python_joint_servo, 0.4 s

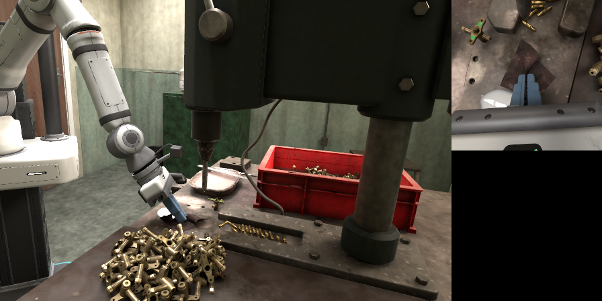R joints -41 45 110 114 16 43, 490 444 13, 23 52 -82, 92 -39 1, 2. Torso joints 451. Camera 1141 238 364, -87 43 -26, 43 90 5
arm.servo_j([-0.712, 0.782, 1.917, 1.990, 0.275, 0.747])
arm.gripper.move(0.002)
torso.move(0.451)

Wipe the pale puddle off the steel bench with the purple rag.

arm.servo_j([-0.749, 0.729, 1.961, 1.119, 0.240, 1.506])
arm.gripper.move(0.005)
